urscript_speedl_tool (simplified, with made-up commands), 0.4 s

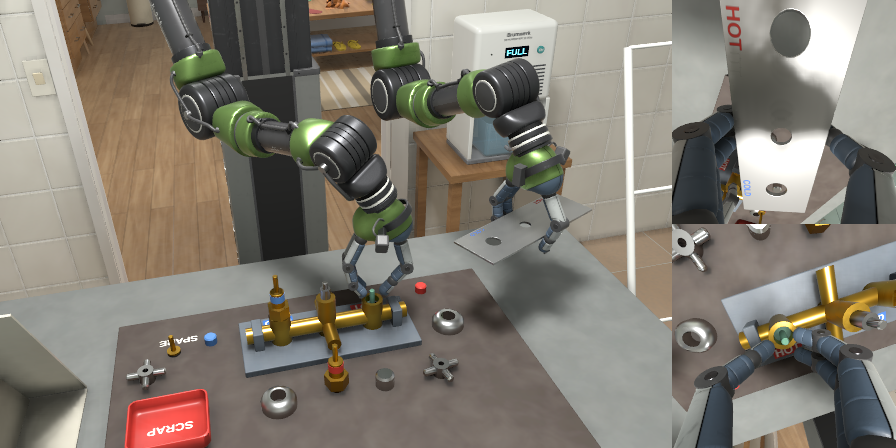R 35 598 803, -13 99 -8, -99 -14 -1, 19, tips 0 -19 145, 12 18 147, -12 18 147. L 282 540 851, 0 100 1, 59 1 -81, 56, tips 0 38 145, 12 -35 146, -12 -35 146. Base. Camera 693, -2 51 86, 100 4 0

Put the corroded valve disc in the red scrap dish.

right: speedl(in_tool([0.000, 0.000, 0.001, 0.00, 0.00, 0.00]), a=5)
right: rq_move(232)
right: set_thumb([0.000, 0.012, 0.000])
right: set_index([0.000, -0.012, 0.000])
right: set_middle([0.000, -0.013, 0.000])
left: speedl(in_tool([0.000, 0.000, 0.000, 0.00, 0.00, 0.00]), a=5)
left: rq_move(172)
left: set_thumb([0.000, 0.000, 0.000])
left: set_index([0.000, 0.000, 0.000])
left: set_middle([0.000, 0.000, 0.000])
set_base([0.000, 0.000, 0.000])
